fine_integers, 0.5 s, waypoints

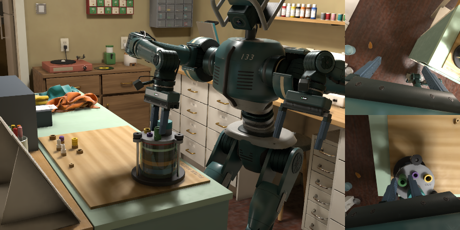R 499 19 184, 13 -2 -99, -3 -100 1, 31. L 359 407 221, 34 0 -94, -1 -100 0, 110. Base. Camera 1332 928 575, -67 -69 -27, -72 70 2
49908,1913,18407,31189,-529,1974,3054,35931,40699,22061,30921,-78,5501,11000,0,0,0

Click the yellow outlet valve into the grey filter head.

50021,1116,21577,31175,-515,1958,3055,35942,40677,21996,30922,-78,5494,11000,-3,-1,0
